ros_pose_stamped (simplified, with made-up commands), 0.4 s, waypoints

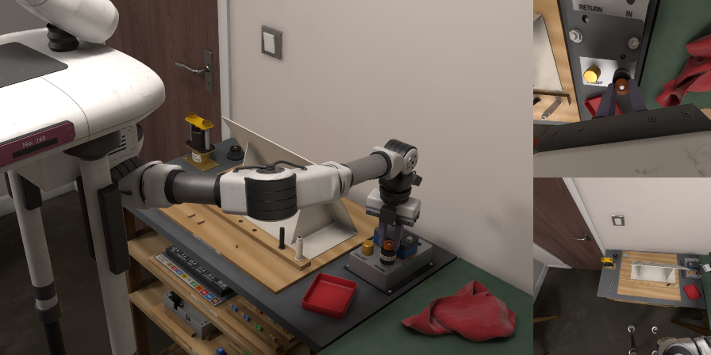R 708 -376 116, 0 0 -100, 26 -97 0, 23. Base. Camera -409 -1055 1018, 63 60 -50, 69 -72 0
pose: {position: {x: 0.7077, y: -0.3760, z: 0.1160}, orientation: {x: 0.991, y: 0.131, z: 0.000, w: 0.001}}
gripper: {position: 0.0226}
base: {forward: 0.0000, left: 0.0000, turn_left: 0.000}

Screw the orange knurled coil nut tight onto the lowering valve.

pose: {position: {x: 0.7083, y: -0.3765, z: 0.1149}, orientation: {x: 0.951, y: -0.311, z: 0.001, w: -0.002}}
gripper: {position: 0.0001}
